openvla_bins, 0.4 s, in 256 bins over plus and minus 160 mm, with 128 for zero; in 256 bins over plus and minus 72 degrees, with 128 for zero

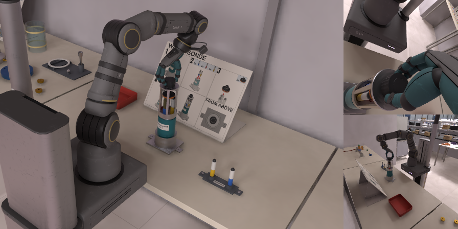R -6 -119 1350, 3 82 57, -92 25 -30, 31, tips 13 17 104, 20 61 105, 4 62 105. Base. Camera 889, 7 -85 -53

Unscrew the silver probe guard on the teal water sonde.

128 128 128 128 128 128 109 125 95 142 130 145 133 128 145 134 128 128 128
